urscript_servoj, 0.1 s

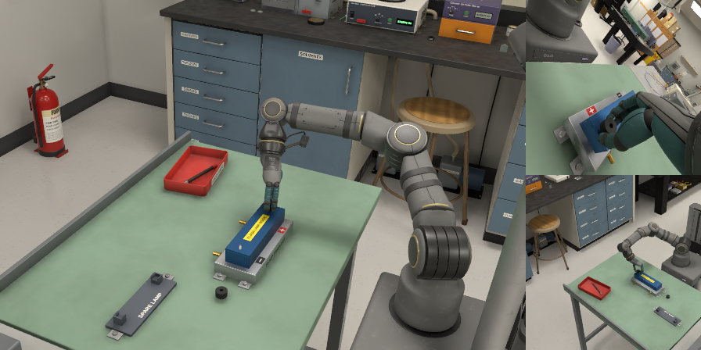R joints -115 -63 -99 74 -25 96 -99, 456 -94 81, 0 1 -100, -30 95 1, 22, tips 13 22 104, 18 57 105, 3 55 106. Torso joints 467. Base. Camera 43 1015 842, 32 -80 -50, -92 -40 5
servoj([-1.9990, -1.0969, -1.7203, 1.2955, -0.4311, 1.6816, -1.7291])
rq_move(186)
set_thumb([0.013, 0.022, 0.104])
set_index([0.018, 0.057, 0.105])
set_middle([0.003, 0.055, 0.106])
set_torso([0.467])
set_base([0.000, 0.000, 0.0000])

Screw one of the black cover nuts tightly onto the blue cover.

servoj([-2.0430, -1.1086, -1.7232, 1.2521, -0.4557, 1.7477, -1.7963])
rq_move(240)
set_thumb([0.013, 0.023, 0.104])
set_index([0.018, 0.054, 0.105])
set_middle([0.003, 0.049, 0.106])
set_base([0.000, 0.000, -0.0002])
